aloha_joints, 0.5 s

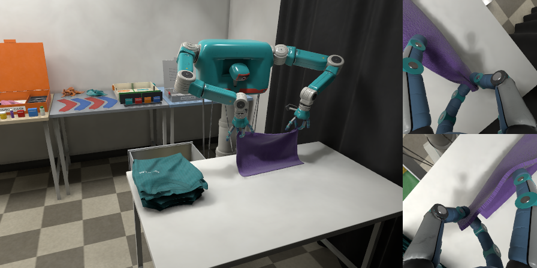R joints 69 25 -85 90 86 -70 64, 356 -24 997, -22 13 -97, 95 23 -19, 0, tips 0 -9 120, 76 0 122, 0 4 119, -75 0 121. L joints 44 78 -76 123 77 -69 68, 276 343 999, -18 -5 -98, -96 -20 19, 1, tips 0 9 121, 76 0 121, 0 -5 119, -76 0 122. Torso joints 657. Base. Camera 1773 -472 1615, -91 15 -39, 15 99 3
[0.773, 1.357, -1.320, 2.154, 1.351, -1.198, 1.184, 0.00, 0.000, 0.009, 0.121, 0.076, 0.000, 0.121, 0.000, -0.005, 0.119, -0.076, 0.000, 0.122, 1.202, 0.428, -1.476, 1.573, 1.506, -1.228, 1.119, 0.00, 0.000, -0.009, 0.120, 0.076, 0.000, 0.122, 0.000, 0.004, 0.119, -0.075, 0.000, 0.121, 0.657, 0.000, 0.000, 0.000]

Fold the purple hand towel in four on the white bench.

[0.722, 1.323, -1.351, 2.142, 1.325, -1.178, 1.190, 0.00, 0.000, -0.009, 0.108, 0.075, 0.000, 0.122, 0.000, 0.018, 0.100, -0.076, 0.000, 0.121, 1.157, 0.409, -1.509, 1.576, 1.493, -1.226, 1.131, 0.00, 0.000, 0.008, 0.109, 0.075, 0.000, 0.122, 0.000, -0.018, 0.100, -0.075, 0.000, 0.122, 0.657, 0.000, 0.000, 0.000]
